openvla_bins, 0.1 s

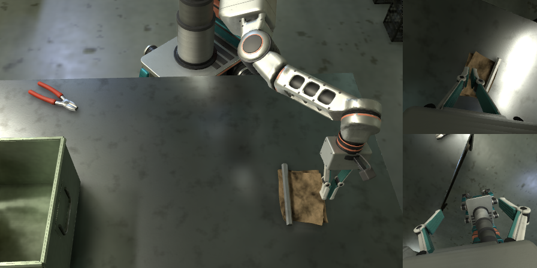R -258 -456 1326, -2 59 81, -68 -60 42, 144. L 334 154 1150, -8 73 68, -99 1 -13, 7. Camera 1083, 2 -59 -81

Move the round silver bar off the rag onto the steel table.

128 128 128 128 128 128 255 128 128 128 128 128 128 15
